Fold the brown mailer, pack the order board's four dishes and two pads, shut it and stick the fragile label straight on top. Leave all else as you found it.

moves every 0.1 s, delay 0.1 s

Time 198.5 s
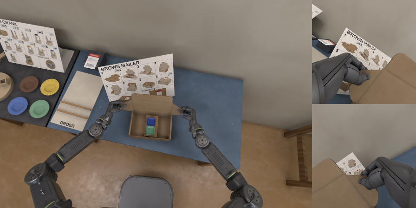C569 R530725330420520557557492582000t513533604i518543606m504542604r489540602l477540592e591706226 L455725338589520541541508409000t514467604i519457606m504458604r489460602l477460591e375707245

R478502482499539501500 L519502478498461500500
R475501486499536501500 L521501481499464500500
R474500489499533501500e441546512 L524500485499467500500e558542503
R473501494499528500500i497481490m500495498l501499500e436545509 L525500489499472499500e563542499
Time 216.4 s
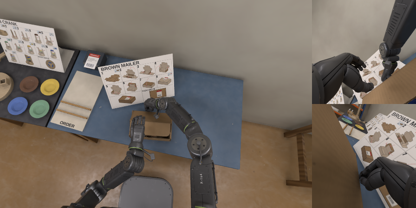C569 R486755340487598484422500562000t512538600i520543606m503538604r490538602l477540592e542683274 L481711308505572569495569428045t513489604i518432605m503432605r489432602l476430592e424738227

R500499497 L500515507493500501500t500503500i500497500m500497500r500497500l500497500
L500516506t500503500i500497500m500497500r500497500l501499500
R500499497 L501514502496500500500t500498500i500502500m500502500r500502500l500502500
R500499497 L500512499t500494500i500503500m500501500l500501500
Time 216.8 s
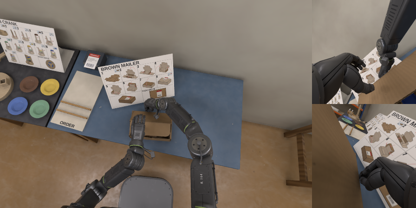C569 R486755340487598484422500562000t512538600i520543606m503538604r490538602l477540592e543683274 L481715310505576565494565424052t513493604i518428605m503428605r489428602l477427592e424738228

L500511497t500497500m500502500l500502500
L500514495t500495500i500503500r500502500
L499518493t500490499i500506500m500503500r500502500l500502500
L499522491t500499500i500501500m500500501r500502500
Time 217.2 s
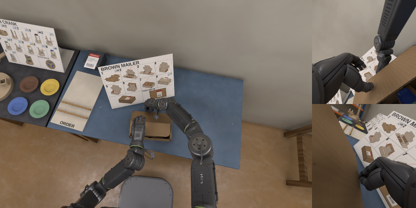C569 R486755339487598484422500562000t512538600i520543606m503538604r490538602l477540592e543683274 L481720309505577564495564424044t513487604i518432605m503430605r489431602l477430592e423738226

L499525490t500496500i500504500m500503500r500503500l500502500
L500527492t500506501i500499500m500503500
L500529495501500500500t500503501i500502501m500503500r500502500l500502500
L500529498504500500500t500500501i500501500m501500500r500503500l500502500e487499492
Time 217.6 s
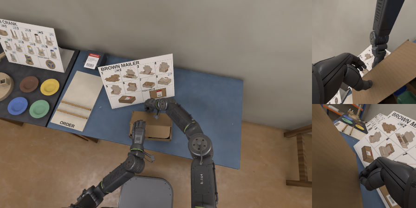C569 R486755339487598484422500562000t512538600i520543606m503538604r490538602l477540592e543683274 L481728306505577564495564424037t513484604i518435605m503433605r489433602l477432592e420739221

L499527500509500500500t500492499i500504500m500501500r500504500l500504500e487499491
L499524500515500499500t501482496i500509498m500504499
L499522499520500498500t501481495i500510498m500505499r500503500l500503500
L500520497522501498500t502482495i499510498m500506499r500504500l500504500
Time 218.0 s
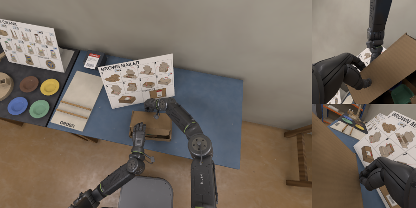C569 R486755339487598484422500562000t512538600i520543606m503538604r490538602l477540592e543683274 L481736306505569572496572431026t513476603i518440605m504436605r489437602l477436592e416739217

L501521494522501498500t501492498i499505499m500502500r500503500l500503500
L501523491517501499500t500499500i500502500m500499500r500499500l500499500
Ri500499500 L500524490511501499500t500503500i501500500m500498500l500498500
L500518492
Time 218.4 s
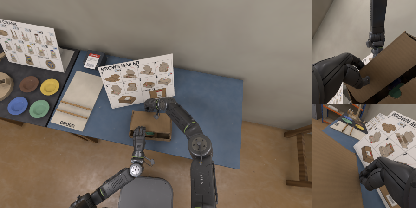C569 R486755339487598484422500562000t512538600i520543606m503538604r490538602l477540592e543683274 L481742305506552585497585448022t513473603i517439605m504438604r489438602l477438592e414739213

Li500501500
Lm500501500
Lt501501501m500502500
Lr500501500
